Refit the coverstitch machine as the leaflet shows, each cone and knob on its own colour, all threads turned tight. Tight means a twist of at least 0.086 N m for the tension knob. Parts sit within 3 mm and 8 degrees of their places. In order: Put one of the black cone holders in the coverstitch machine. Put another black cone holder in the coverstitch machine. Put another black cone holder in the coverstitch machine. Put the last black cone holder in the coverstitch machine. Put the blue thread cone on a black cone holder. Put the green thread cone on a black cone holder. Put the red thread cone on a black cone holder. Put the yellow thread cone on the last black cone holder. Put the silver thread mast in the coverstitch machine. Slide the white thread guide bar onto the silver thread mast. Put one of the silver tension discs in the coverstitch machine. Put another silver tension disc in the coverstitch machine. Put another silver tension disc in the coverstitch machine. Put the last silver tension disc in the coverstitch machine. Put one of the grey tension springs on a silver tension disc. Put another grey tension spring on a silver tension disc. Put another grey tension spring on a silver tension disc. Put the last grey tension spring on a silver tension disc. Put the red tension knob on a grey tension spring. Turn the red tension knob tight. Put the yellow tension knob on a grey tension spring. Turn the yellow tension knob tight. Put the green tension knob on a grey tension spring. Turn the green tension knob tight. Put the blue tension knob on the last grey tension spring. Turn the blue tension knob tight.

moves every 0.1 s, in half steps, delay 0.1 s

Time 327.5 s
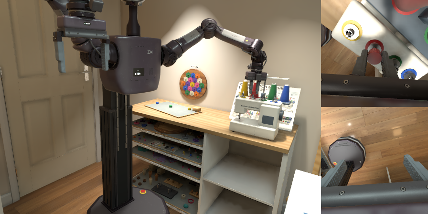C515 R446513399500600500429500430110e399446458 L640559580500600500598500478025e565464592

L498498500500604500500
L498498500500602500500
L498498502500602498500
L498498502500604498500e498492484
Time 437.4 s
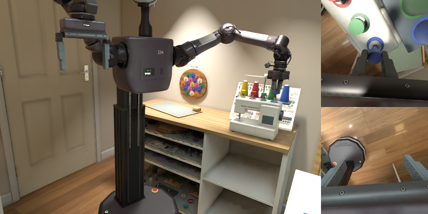C515 R443513409500600500421500439110e403446473 L664555561500600500596500528025e590472583

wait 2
L498498502
hold
L498500502498500498500
L498502502496500498500
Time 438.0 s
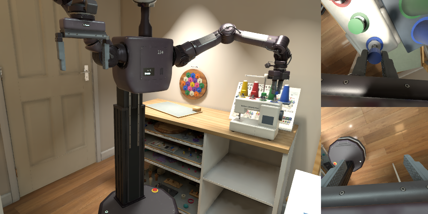C515 R443513409500600500421500439110e403446473 L664555561500600499596500528025e590472584

L498504502
L496506501
L496508501
L496510501
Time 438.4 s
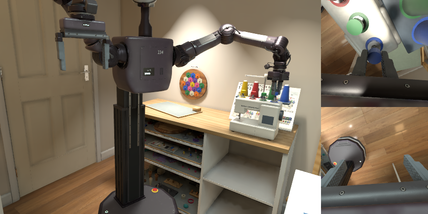C515 R443513409500600500421500439110e403446473 L664556562501600498596500528025e591473585

L498510502
L498508502
hold
hold
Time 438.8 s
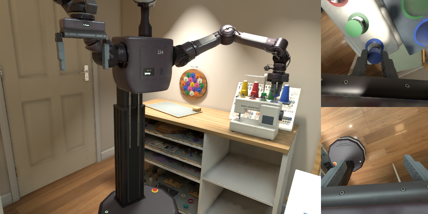C515 R443513409500600500421500439110e403446473 L664558562501600498596500528025e591474585

hold
L498500502500542500500
L498500502500586500500
L498500502500600500500
L498500502500602498500
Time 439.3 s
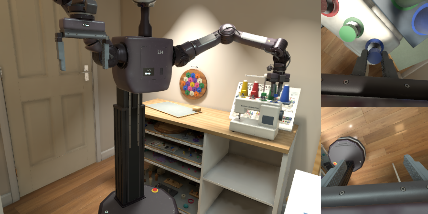C515 R443513409500600500421500439110e403446473 L664558562500600498599500486025e590472583

L498500502500602498500
L498500502502600500500
L498500504500600500500
L498500504500600498500
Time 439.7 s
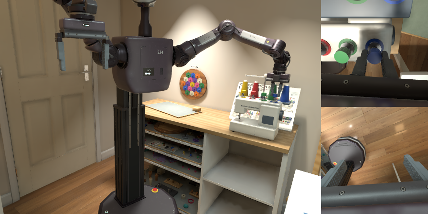C515 R443513409500600500421500439110e403446473 L664558562498600499553500415025e588467580

L498500504500600498500
L498500502500600500500
L498500502500600500500
L498500502500600500500
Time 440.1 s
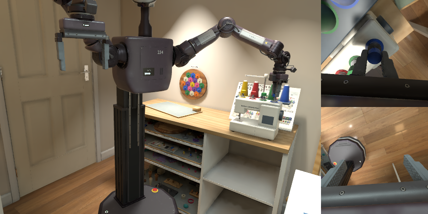C515 R443513409500600500421500439110e403446473 L664558562498600500488500401025e586464576

L498500502500600500500
L500500502500600500500
L500500502500600498500
L500500502500600498500
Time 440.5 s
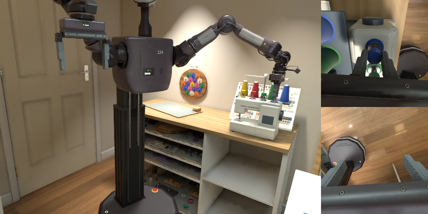C515 R443513409500600500421500439110e403446473 L664558562499600501416500446025e584462572

L500500502500600500500
L500500502500600500500
L500500502500600498500e500502486
L500500502500600498500e500502496
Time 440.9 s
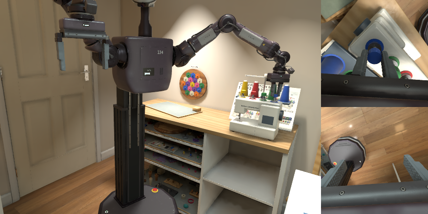C515 R443513409500600500421500439110e403446473 L664558562500600501402500520025e584461568

L500500502502600500500e502502500
L500500502500594500500
L498500500500558500500
hold
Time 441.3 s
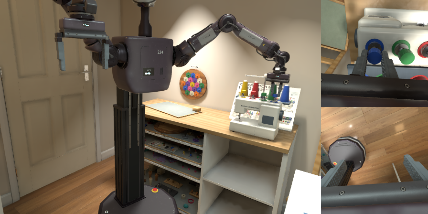C515 R443513409500600500421500439110e403446473 L664558562501600501433500575025e584461567

Le501504504
L498500502
hold
L498500502500500500510
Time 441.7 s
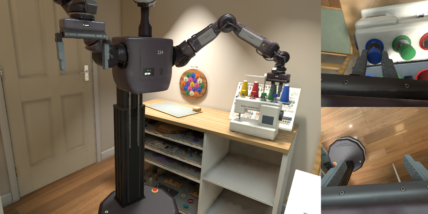C515 R443513409500600500421500439110e403446473 L664558562501600501434500575025e583461568

L498500502500500500509
hold
hold
L500498500500492500500
L498496500500454500500
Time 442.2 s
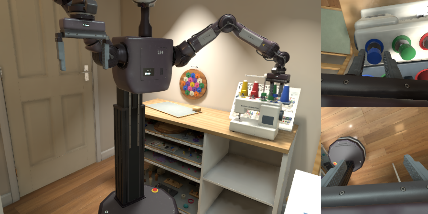C515 R443513409500600500421500439110e403446473 L664559562501600501432500574034e584461568

L496496501498414500500
L496498501498398500500
L498498502500394500500
L498498502500394500500
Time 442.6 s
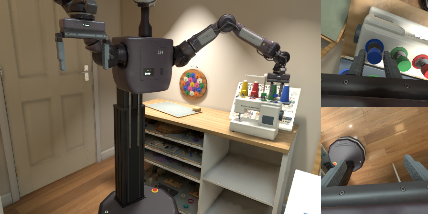C515 R443513409500600500421500439110e403446473 L664559562500600501402500520034e584462572

L498498500500394500500
L498496500500394500500
L496496500500394498500
L496498501500394498500
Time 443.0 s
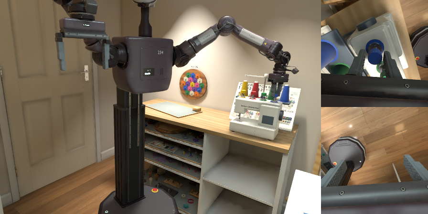C515 R443513409500600500421500439110e403446473 L664558562499600500419500442034e586464577

L498498502498394500500
L498498502498394500500
L498498502500396500500
L498498502500396500500
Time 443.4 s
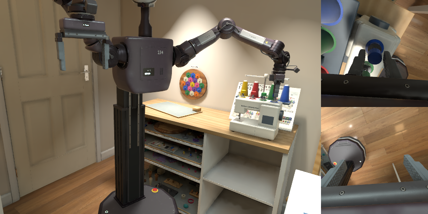C515 R443513409500600500421500439110e403446473 L664558562500600499488499401034e588468581

L496498500500394500500
L496498500500394500500
L498498502500394500500
L498498502500394500500
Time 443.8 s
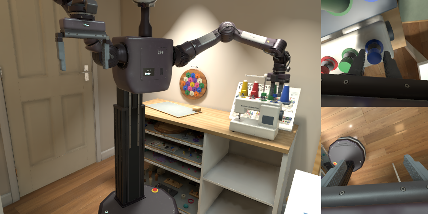C515 R443513409500600500421500439110e403446473 L664558562500600499564499423034e590472584

L498498502500394500500
L496498501500394502500
L496498501500394502500e507510493
L498498500500394500500
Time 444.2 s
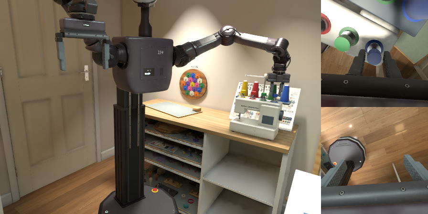C515 R443513409500600500421500439110e403446473 L664558562500600499600500495034e592476585

L496498500500396500500e501502494
L496498501500394500500e499498492
L496496500500402500500
L496498501500440500500e503502494
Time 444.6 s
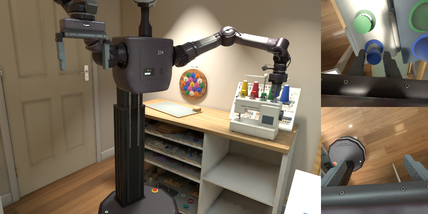C515 R443513409500600500421500439110e403446473 L664558562500600500567500574034e592476585

L498498502500480500500
L498496500
L496498501500500500500
L496498501500500500497
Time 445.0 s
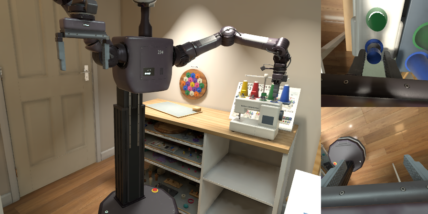C515 R443513409500600500421500439110e403446473 L664558562500600500560500580034e592476584

hold
hold
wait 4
L496498501500500500497
hold
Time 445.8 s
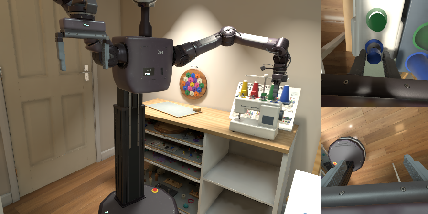C515 R443513409500600500421500439110e403446473 L664558562500600500560500580028e592476584

L498498500500500500497
hold
L498498502500500498497
hold
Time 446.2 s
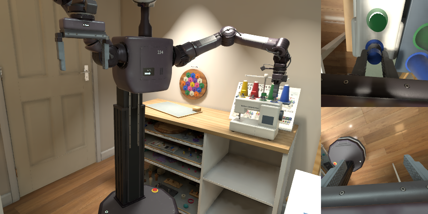C515 R443513409500600500421500439110e403446473 L664558562500600500560500580026e592476585

hold
L498498502500508500500
L498498502500544500500
L498498500500584500500
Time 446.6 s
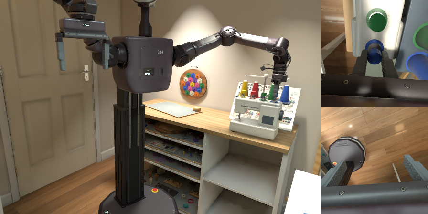C515 R443513409500600500421500439110e403446473 L664558562500600500565500576025e592475584

L498498500500602500500
L498498500500604500500
L498498500500604500500
L498498500500604498500
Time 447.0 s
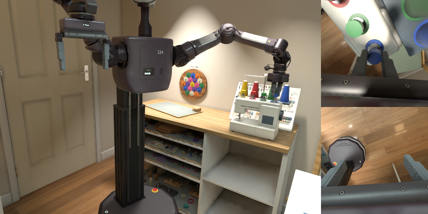C515 R443513409500600500421500439110e403446473 L664558562500600500600500499025e590471582

L498498500500604498500
L498498500500604500500
L496498500500604500500
L496498500500604500500
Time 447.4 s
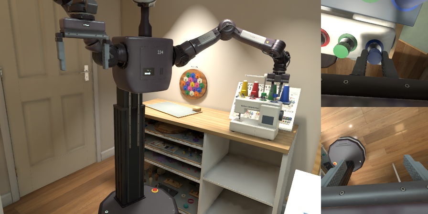C515 R443513409500600500421500439110e403446473 L664558562500600500569500427025e588467579

L496498500500604500500
L496498500500604500500
L496498500500604500500
L496498500500602500500
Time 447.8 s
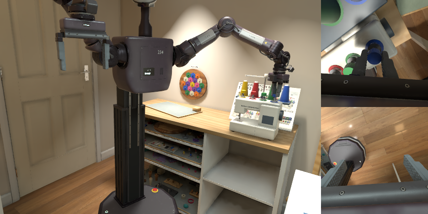C515 R443513409500600500421500439110e403446473 L664558562500600500495500400025e586463576

L496498500500602500500
L496498500500604500500
L496498500500604500500
L496498501500604500500
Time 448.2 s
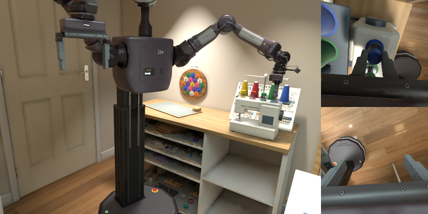C515 R443513409500600500421500439110e403446473 L664559562500600500432500427025e584461571

L496498501500604500500
L496498501500604500500
L496498501500604500500e501504490
L496498501500604500500
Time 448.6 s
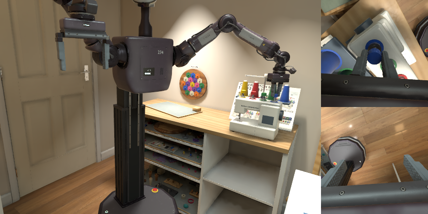C515 R443513409500600500421500439110e403446473 L664559562500600500400500509025e584461568

L496498501500604500500e502504500
L496498501500602500500
L496498501500604500500e504504500
L498498502500598500500
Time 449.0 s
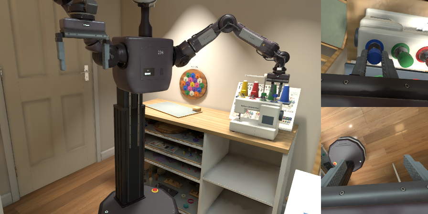C515 R443513409500600500421500439110e403446473 L664559562500600500437500578025e584461568

L498498502500558500500
L498498502500518500500
hold
hold
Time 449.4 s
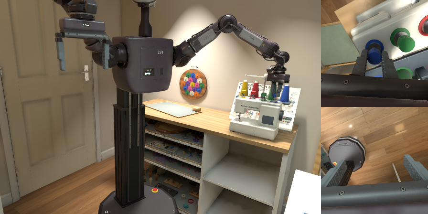C515 R443513409500600500421500439110e403446473 L664559562500600500459500591025e584461567

hold
hold
L498498504
hold
hold
L498500504500500500509
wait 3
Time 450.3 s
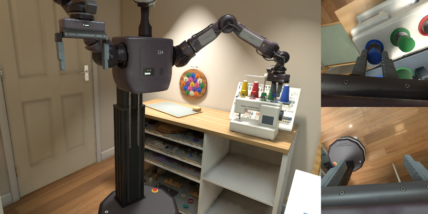C515 R443513409500600500421500439110e403446473 L664559562500600500459500591034e584462567

hold
hold
L496496500500476498500e501498510
L496496500500434500500
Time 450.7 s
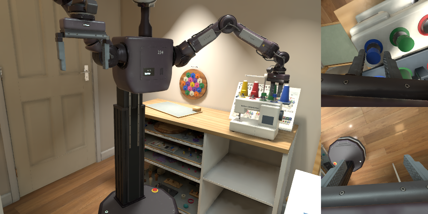C515 R443513409500600500421500439110e403446473 L664559562500600500452500588034e584461568

L496498500500406500500
L498498502500396500500
L498498502500396500500
L498498502500396500500
